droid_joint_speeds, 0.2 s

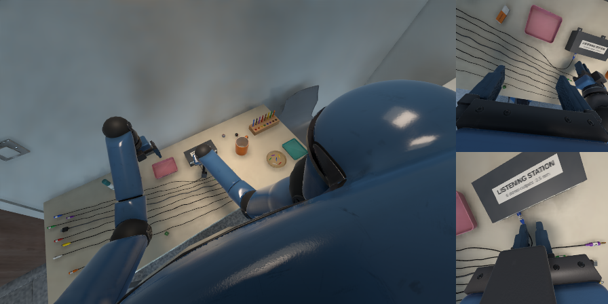R joints -4 9 77 -5 -67 24, 560 -197 70, 34 -6 -94, -30 -95 -5, 17. L joints -20 31 85 1 -114 -159, 578 32 287, 4 -4 -100, 0 -100 4, 94. Torso joints 788. Base. Camera 87 -39 940, 44 -30 -85, -57 -82 0

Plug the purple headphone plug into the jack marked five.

[0.05, -0.48, 0.46, -0.28, 0.48, 1.09, 0.82, 0.01, 0.01, -0.02, 0.00, 0.01, 0.00, 0.00, 0.000, 0.000, 0.000, 0.00]
